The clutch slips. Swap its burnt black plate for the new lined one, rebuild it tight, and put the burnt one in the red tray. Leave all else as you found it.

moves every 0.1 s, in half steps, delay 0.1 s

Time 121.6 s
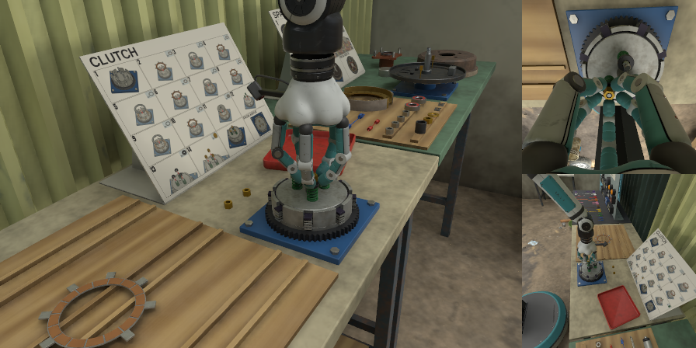C527 R516573392500600500600500502021t500481647i517494646m511515647r489515647l482495647e573432361

R502498501500490500500t500505500i495502500m497496500r504495500l506502500
R502498501500482500500t500505500i494502499m497495500r504495499l506502499
R502498501500462500500t500500499i498501499m498497500r501498499l502501499
R502498501500442500500t500505497i492502495m496493495r505492495l508503495
R502500501500420500500t500510494i485504491m492488490r510487490l514505491
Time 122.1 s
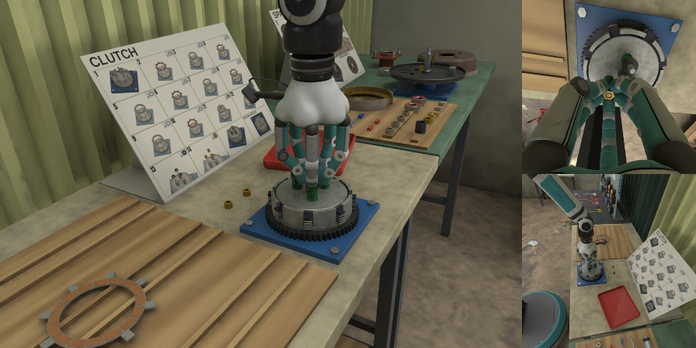C527 R516573392500600500597500524012t500485647i514496648m508512648r492511648l487496648e573432361

R502498501500404500500t500513492i480506487m489484487r513484487l519507487
R502496501500396500500i481506488
R502496501500394500500t500512493m490485489l517506489
R502496501500394500500m491484489
R502496501500394500500
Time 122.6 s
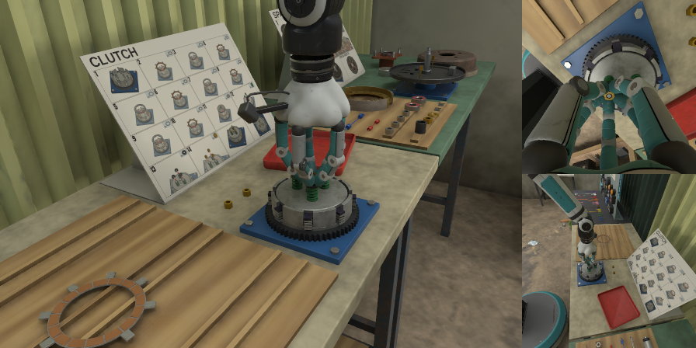C527 R516573392500600500541500591009t500487646i513495647m507511646r492510647l489496646e573433361

R502496501500396500500
R502496501500396500500
R502496501498394499500
R502496501498394499500
R502496501500396500500
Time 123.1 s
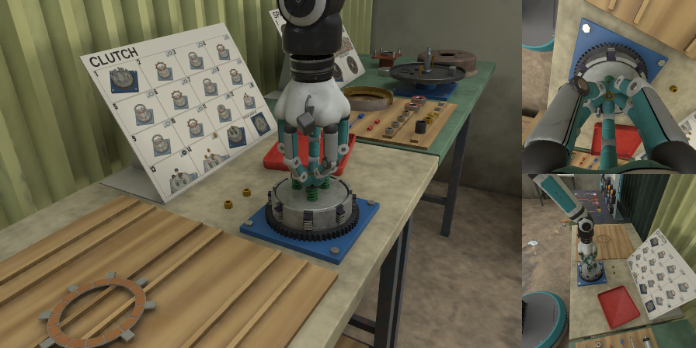C527 R516573392500600500448500585009t500487646i513495647m507511646r492510647l489496646e573433361

R503496499500396500500
R503496499500394500500
R502496501500394500500
R504496501500394500500t500511494i482507488m492483488r513485488l516507489
R504496499500394500500
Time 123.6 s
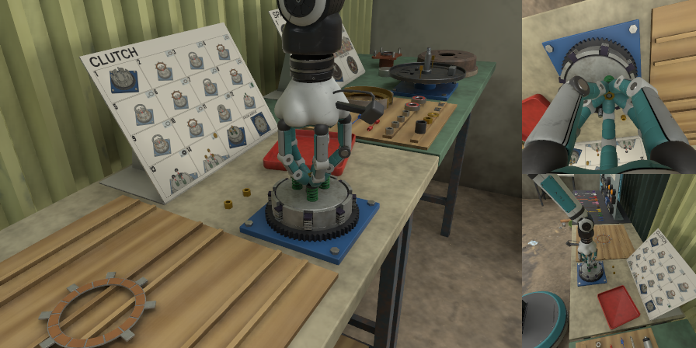C527 R515573392500600500400500505009t500487646i512495647m507511646r493510647l489496646e573432361

R504496499500396500500
R504496499500396500500
R504496501500394500500
R504494501500394500500
R504494501500396500500
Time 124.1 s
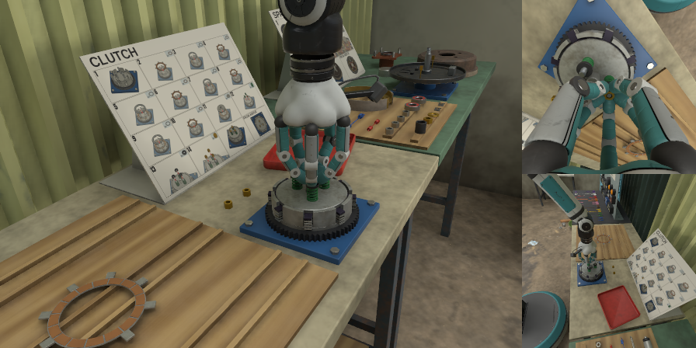C527 R515573392500600500439500421009t500487646i513495647m507511646r493510647l489496646e573432361

R504494501500396500500
R502496501500394500500
R503496499500396500500i482508488
R502492501500424500500
R502490501500458500500
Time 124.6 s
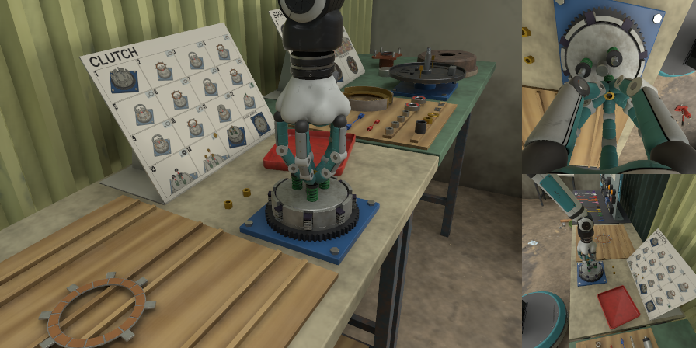C527 R516572392500600500528500404009t500487646i513495647m507511646r493510647l489497646e574432361

R501478503500484500500
R500466506500498500500
R486464531500520500500
R466476563500540500500
R450500587500546500500
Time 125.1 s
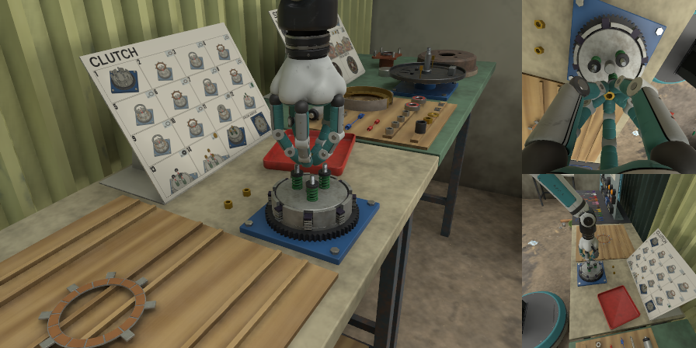C527 R513566397500600500530500405009t500487646i513495647m507511646r493510647l489497646e576430360

R444522598500544500500i482509488l516505490
R446542600500542500500
R447552597502540501500
R451566590502540501500
R456576581501540503500
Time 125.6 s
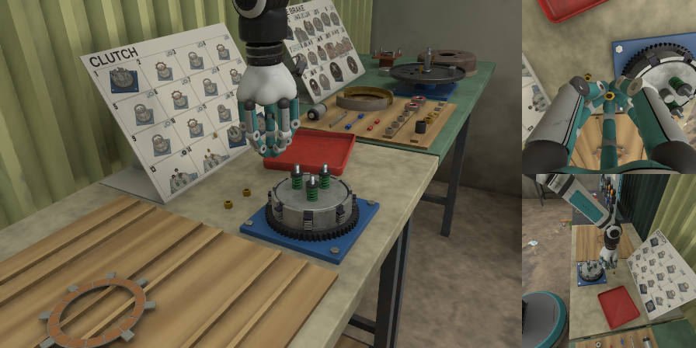C527 R499575422501600500491500400009t500487646i513496647m507511646r493510647l489496646e565448374

R468580561501534503500
R477576539501528503500
R490558518502516501500
R498536506502506501500
R500516500
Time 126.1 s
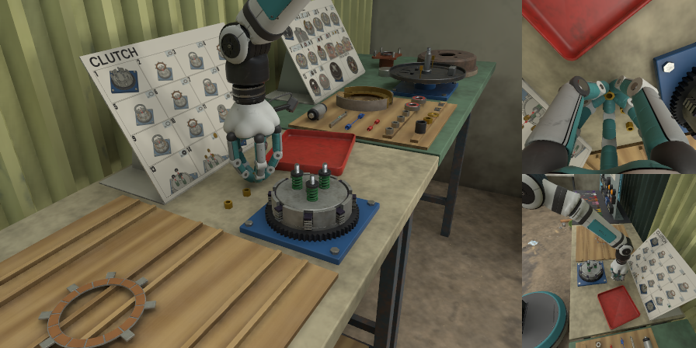C527 R492594435501600499467500406009t500487646i513496647m507511646r493510647l489496646e558471384

hold
R503498499501500503500
hold
hold
Rt500510494i484508489m493485490r510487490l513504492
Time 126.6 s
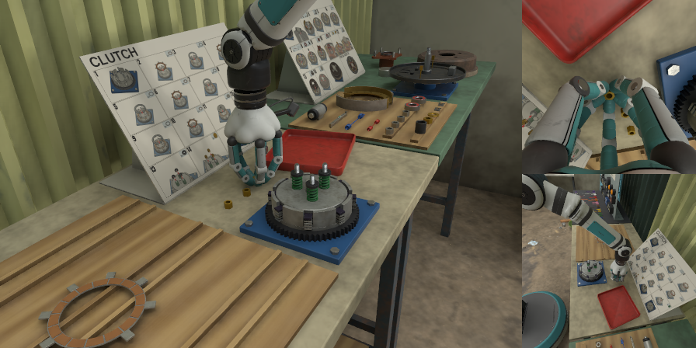C527 R492595434500600500467500406009t500487646i513496647m508511646r493510647l489496646e558472384

Rt500504498i493503496m497494496r505495496l506502497
Rt500499500i500500501m500501500r500501500l499500500
Ri501500500
Rt500499500m500500499r500500499
R502500501i501500499r500500499l500500499
Rt500498499i502499499m501501499r499501499l498499499
Rt500494500i506498500m503504500r496505500l494498500
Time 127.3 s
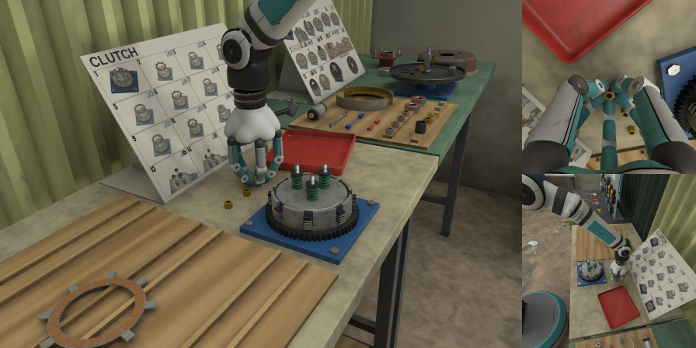C527 R492595434500600500467500406014t500485646i515495647m509513646r492512647l487496646e558472384

Rt500495500i506498500m504504500r496506500
Ri503499501m503503501r497504501
Ri501500500r499501500
R503486499
R503470499
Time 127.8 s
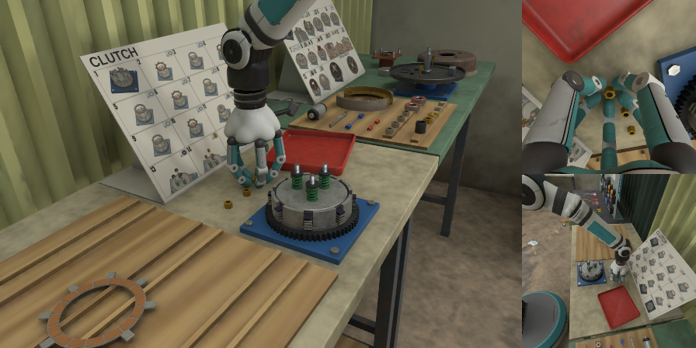C527 R492595434500600500467500406025t500480646i519494647m512517647r488516647l481494646e558472384

R511450485500508500500m500499500
R521438465500520500500
R534438446500526500500
R541446435500526500500
R537462442498524499500
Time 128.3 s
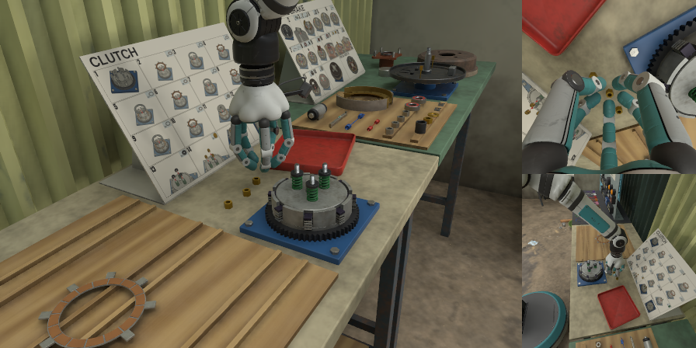C527 R496583428500600501456500410024t500480646i519494646m512516647r488516646l481494647e561458379

R525476460498522499500
R515490479499514497500
R506494494
hold
hold
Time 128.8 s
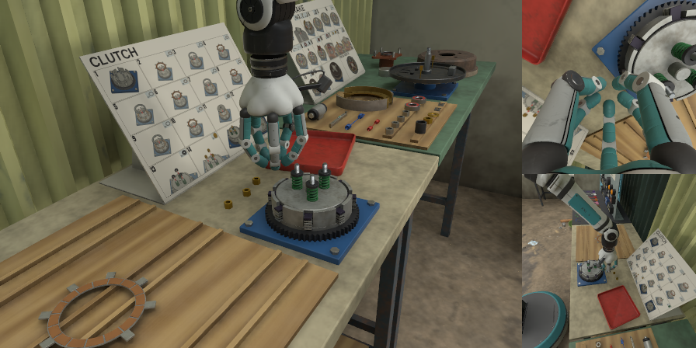C527 R501578418500600500443500418024t500480646i519494646m512516647r488516646l481494647e565448374

hold
Rt500493503i509497504m504506502r496506502l490497504
Rt500472508i531490507m516522507r484522507l469490507
Rt500449505i565479500m530542505r469542505l435479500
Rt500445498i578475483m534548498r465548498l422475483
Rt500458493i561480477m526537493r473536493l439480477
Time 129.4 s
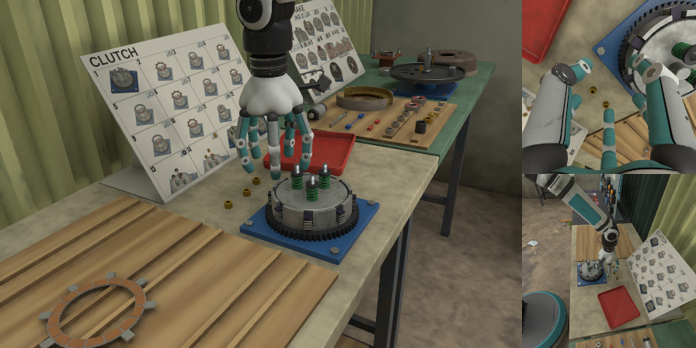C527 R501577419501600500443500418097t500441654i564479653m533545654r467545654l436479654e565448374

Rm514520493
Ri514495489
Ri506498494r498503499l494498494
Rt500503500m500500499r501500500
R503494499499502502500t500510500m498496500r503496500
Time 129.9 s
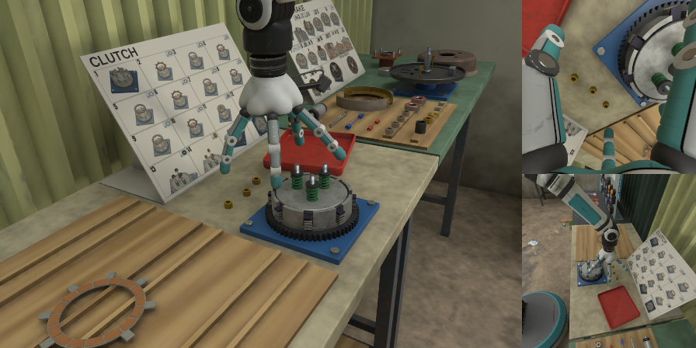C527 R501577419501600500443500418158t500410647i611464630m552572647r447572647l389464631e565448374

R503486497499504502500t500512500m496494500r505493500
R506482494500504500500t500510499m494492500r506492499
R507484492500506500500t500507500m494492500r506492500
R507488490500506500500t500505500m494492500r506492500
R507488490500506500500t500504500m494492500r506492500
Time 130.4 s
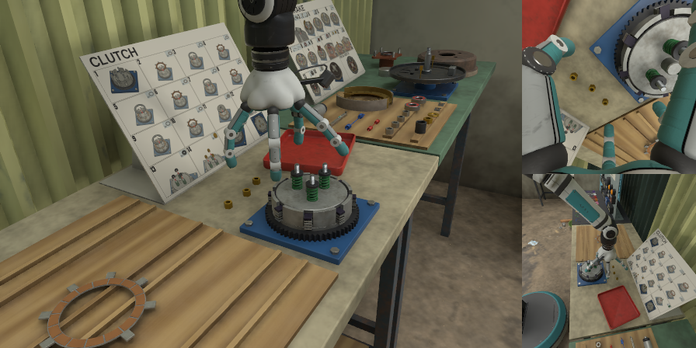C527 R502575417500600500440500420136t500425647i612464629m545562647r455562647l387464629e566446373

R507486490500506500500t500505500m493491500r507491500
R510488488500506500500t500506500m493491500r507491500
R510490488500506500500t500507500m493491500r507491500
R510488488t500507500m493491500r507491500
R510490488500504500500t500507500m493490500r507491500
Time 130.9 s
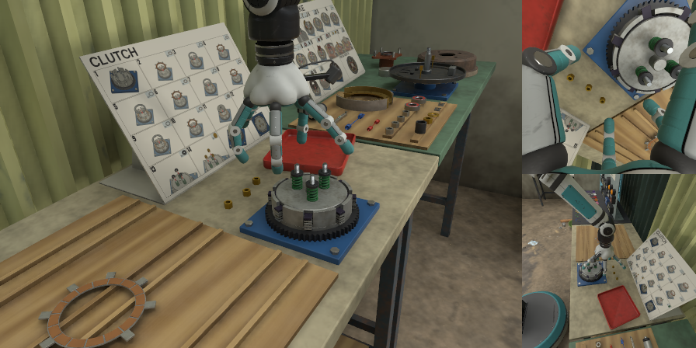C527 R504572414500600500435500424107t500435647i612464629m535549647r465548647l387464629e568443371

R510490488500506500500t500508500m493490500r507490500
R510490488500506500500t500508500m493490500r507490500
R510492486500504500500t500508500m493491500r507490500
R510492486500504500500t500509500m493491500r507490500
R510492486500506500500t500510500m493490500r507490500
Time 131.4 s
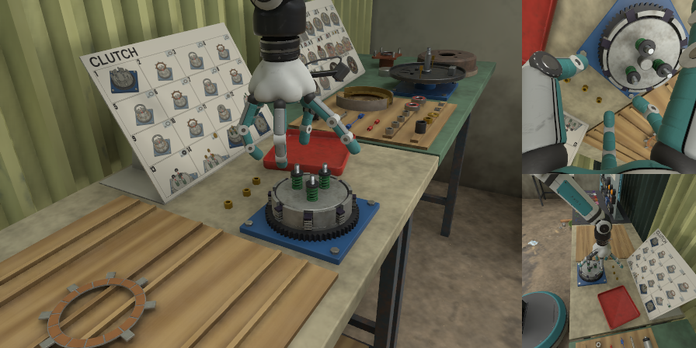C527 R506570411500600500432500426076t500447647i612464629m525535647r476534647l387464629e570440369

R510492486500506500500t500511500m493490500r507491500
R510494486500504500500t500511500m493490500r507491500
R510494486498504499500t500511500m497495500r503495500
R510494486499506502500t500511500m497495500r503495500
R510494486499506502500t500511500m498496500
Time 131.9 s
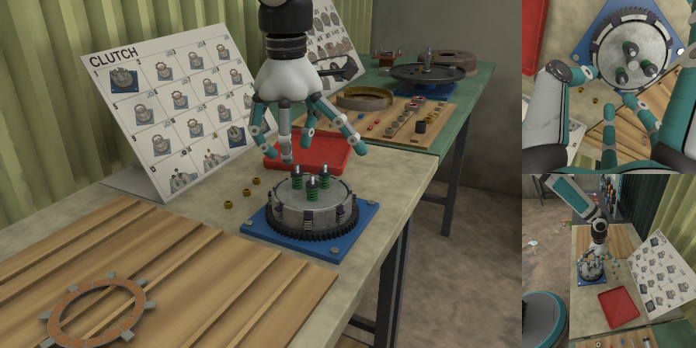C527 R508568407500600500429500430045t500464647i612464629m516522647r484522647l387464629e571437367

R510494486500506500500t500508500
R510496486500508500500t500506499
R510498486500510500500t500503499m498498499r502498499l500500501
R510504488500508500500t500506497i499500501m496496497r504495497l501500501
R506512494500506500500t500502500i501500500m500500499r500499500l500500501
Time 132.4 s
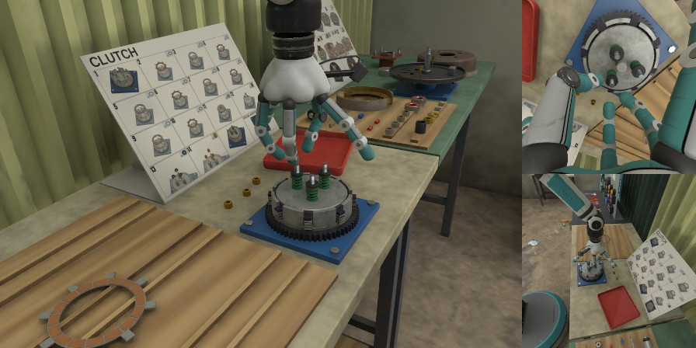C527 R510568403500600500424500435032t500475646i612464629m514518647r486519647l387463629e573434365

R506530495t500502499i500500501m499499499r501498499l501500501
R503544499t500504498i497501503m498497498r502496498l505501504
R502544501t500499501i499500501m501502501r499502501l500500499
R502534501t500498502l499500499
R503518499
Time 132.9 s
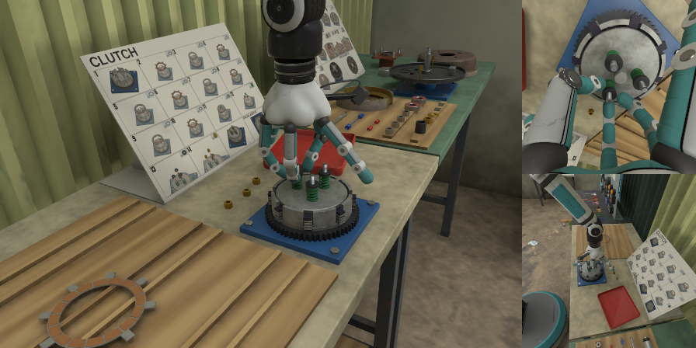C527 R510577403500600500423500437026t500478645i612464630m512517645r488516645l390464631e570438366

Rm501501501
hold
hold
Rt500503500m499498500r502497500
Rt500505500m497496500r503496500
Rt500505500m497496500r503495500
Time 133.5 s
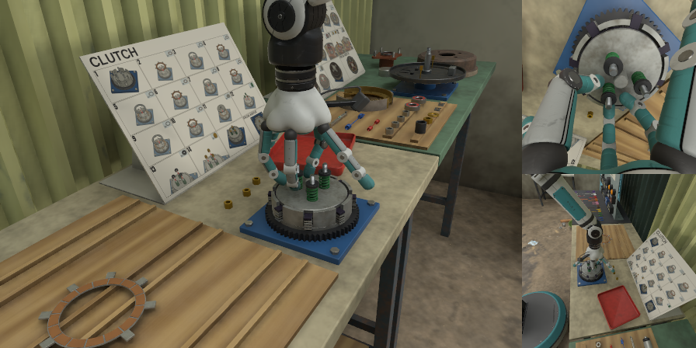C527 R510579402500600500423500437030t500477647i613463629m514519647r487518647l388464629e568440367

Rt500505500m497496500r503495500
Rt500505500m497496500r503495500
Rt500505500m497496500r504495500
Rt500505500m497495500r504495500
Rt500502498m499498498r502498498
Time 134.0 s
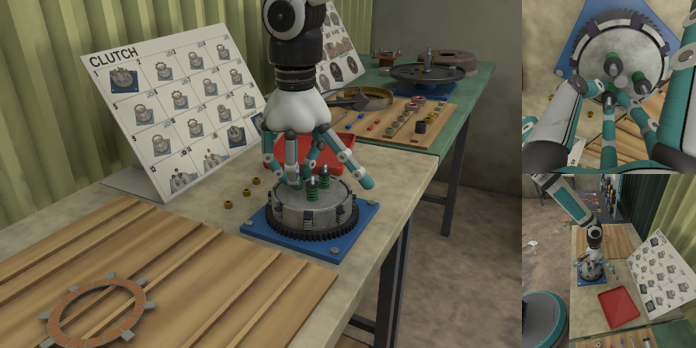C527 R510579402500600500423500437016t500484647i613463629m510513647r491512648l388464629e569440367

Rt500505496i498501501m497496496r503496496l502501502
R504500501t500509494i495502505m495494495r505494494l506502505
R504492501i494502505r504494496
R502476501t500508496i494502505m496494497l506502505
R502458501t500507497i492503506l506502505
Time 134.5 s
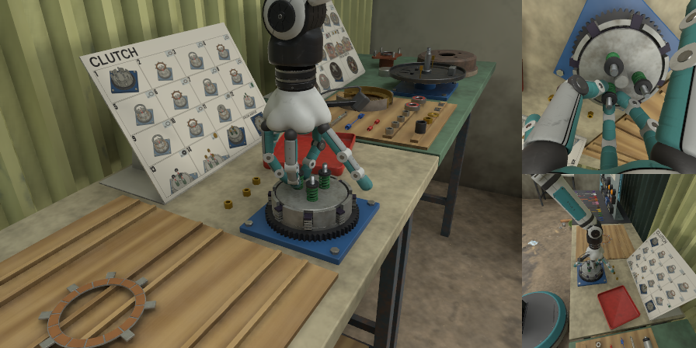C527 R511579402500600500423500437013t500486646i609465632m509513646r492511646l392465633e569439367

R502442501i496501503l506502504
R496444492498506499500i499500501l506502504
R475462473498522499500l507502504
R452490452500534500500t500508496i501500499l507502504
R436524436500536500500m497494497r503495497l507502504
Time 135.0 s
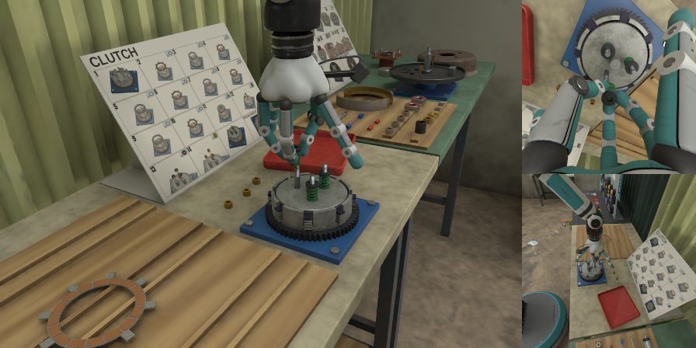C527 R508567400500600500418500442013t500485647i600468640m509512646r492511646l401468639e573434363

R430550428500536500500
R432568429500536500500i497501502l505502503
R441574440499534502500
R461576458499528502500
R478566476499520502500
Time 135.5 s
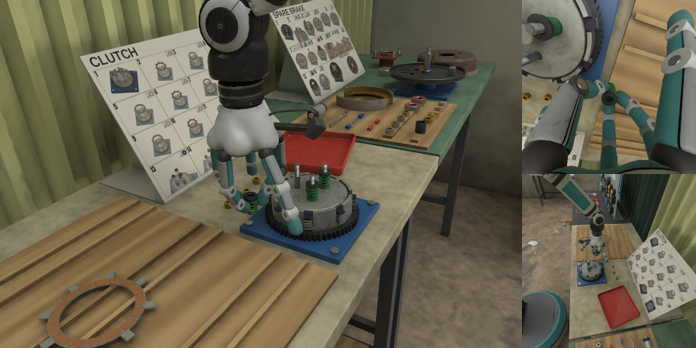C527 R490580383501600500404501472013t500485647i597469641m509512647r492511646l409471644e558446357

R494546492499510502500
R500524500
R504508501
hold
hold
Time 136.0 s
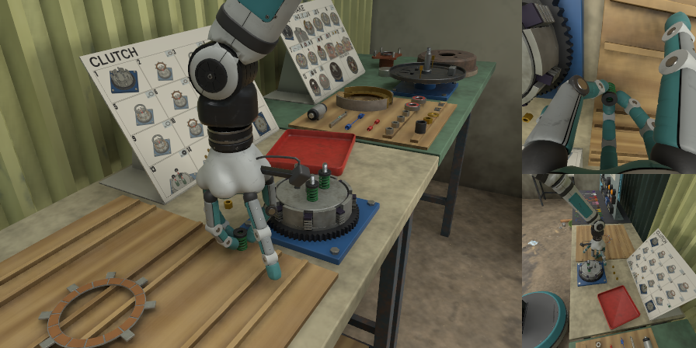C527 R487591380500600500402500481013t500486647i596469642m509512647r492511646l410471645e553453357

Rt500506497r502496498l501500500
Rt500503499m499498499r501498499
Rt500499500m500501500r500501500l499500500
Rl499500500
Rm501501500r500501500
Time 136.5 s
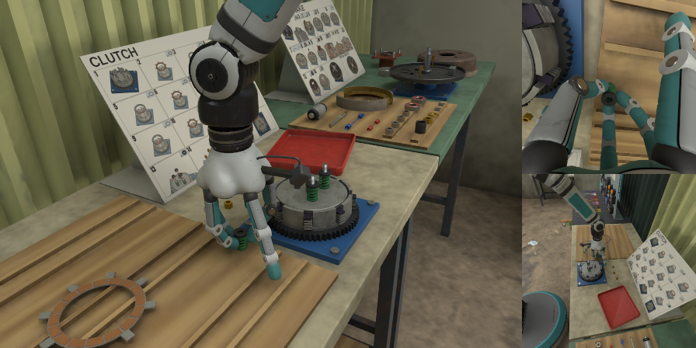C527 R487591380500600500402500481015t500485647i596469642m509513647r491512647l410471645e553453357

Rt500499500r499500500
Rt500498500m502502500r499502500
Rt500493499i504499497m504504499r496505499l495498497
Rt500493500i509497494m504505500r496506500l487496492
R502498501t500495500i513496490l487496492
